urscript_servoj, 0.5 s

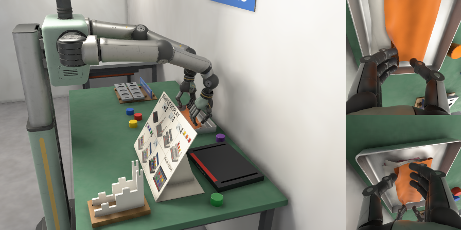R joints 90 5 -132 43 -57 42 -42, 653 -119 871, -15 17 -97, -99 0 16, 28, tips 0 -24 145, 23 21 146, 0 22 146, -23 21 146. L joints 88 -4 -130 36 -67 38 135, 643 82 874, -15 -5 -99, -99 0 15, 28, tips 0 23 145, 23 -22 146, 0 -22 146, -23 -21 146. Torso joints 788. Base. Camera 85 -1527 1617, 26 87 -43, 96 -29 1
servoj([1.5665, 0.0807, -2.2976, 0.7444, -0.9973, 0.7364, -0.7317]) # right
rq_move(198) # right
set_thumb([0.000, -0.024, 0.145]) # right
set_index([0.023, 0.021, 0.146]) # right
set_middle([0.000, 0.022, 0.146]) # right
set_ring([-0.023, 0.021, 0.146]) # right
servoj([1.5353, -0.0685, -2.2623, 0.6236, -1.1698, 0.6642, 2.3622]) # left
rq_move(199) # left
set_thumb([0.000, 0.023, 0.145]) # left
set_index([0.023, -0.022, 0.146]) # left
set_middle([0.000, -0.022, 0.146]) # left
set_ring([-0.023, -0.021, 0.146]) # left
set_torso([0.788])
set_base([0.000, 0.000, 0.0000])

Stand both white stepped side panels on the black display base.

servoj([1.5667, 0.0830, -2.2943, 0.7494, -0.9972, 0.7318, -0.7301]) # right
rq_move(196) # right
set_thumb([0.000, -0.025, 0.145]) # right
set_index([0.023, 0.022, 0.146]) # right
set_middle([0.000, 0.022, 0.147]) # right
set_ring([-0.023, 0.023, 0.146]) # right
servoj([1.5402, -0.0565, -2.2502, 0.6417, -1.1729, 0.6505, 2.3635]) # left
rq_move(195) # left
set_thumb([0.000, 0.024, 0.145]) # left
set_index([0.023, -0.022, 0.147]) # left
set_middle([0.000, -0.023, 0.146]) # left
set_ring([-0.023, -0.023, 0.147]) # left
